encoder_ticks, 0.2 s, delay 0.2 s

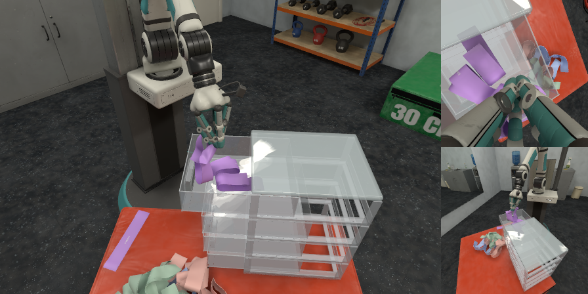R joints 18 -2 131 4 21 103, 532 -150 948, 49 -14 -86, -52 -84 -16, 4, tips 0 -2 148, 9 1 151, 1 8 151, -11 17 148, -7 3 150. Torso joints 567. Camera 989 -579 1464, -55 52 -65, 69 73 0
2258,2026,3535,2094,2283,3218,4,0,-2,148,9,1,151,1,8,151,-11,17,148,-7,3,150,567

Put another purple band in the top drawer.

2257,2135,3535,2100,2224,3208,40,0,28,127,-36,12,116,-21,-29,116,11,-16,119,36,10,116,567
